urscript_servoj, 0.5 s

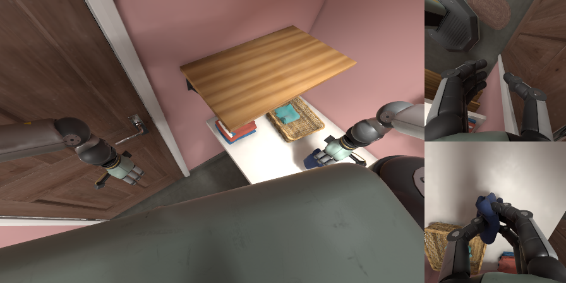R joints 77 105 -108 111 -60 -7 -22, 255 -565 152, -1 0 -100, -44 90 0, 11, tips 0 -19 144, 23 1 145, 0 10 147, -23 1 146. L joints 95 56 -123 126 -64 -15 19, 380 270 167, 1 -1 -100, 73 68 0, 30, tips 0 24 145, 23 -23 146, 0 -23 147, -23 -23 147. Torso joints 885. Base. Camera 119 -13 793, 47 -12 -88, -24 -97 0
servoj([1.3492, 1.8290, -1.8864, 1.9375, -1.0553, -0.1279, -0.3906]) # right
rq_move(232) # right
set_thumb([0.000, -0.019, 0.144]) # right
set_index([0.023, 0.001, 0.145]) # right
set_middle([0.000, 0.010, 0.147]) # right
set_ring([-0.023, 0.001, 0.146]) # right
servoj([1.6588, 0.9765, -2.1457, 2.1994, -1.1149, -0.2571, 0.3330]) # left
rq_move(195) # left
set_thumb([0.000, 0.024, 0.145]) # left
set_index([0.023, -0.023, 0.146]) # left
set_middle([0.000, -0.023, 0.147]) # left
set_ring([-0.023, -0.023, 0.147]) # left
set_torso([0.885])
set_base([0.000, 0.000, 0.0000])

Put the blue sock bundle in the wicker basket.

servoj([1.3500, 1.8213, -1.8862, 1.9340, -1.0558, -0.1267, -0.3874]) # right
rq_move(254) # right
set_thumb([0.000, -0.008, 0.140]) # right
set_index([0.023, -0.003, 0.143]) # right
set_middle([0.000, 0.002, 0.144]) # right
set_ring([-0.023, -0.004, 0.144]) # right
servoj([1.6573, 0.9714, -2.1449, 2.1900, -1.1145, -0.2529, 0.3302]) # left
set_base([0.000, -0.001, -0.0002])
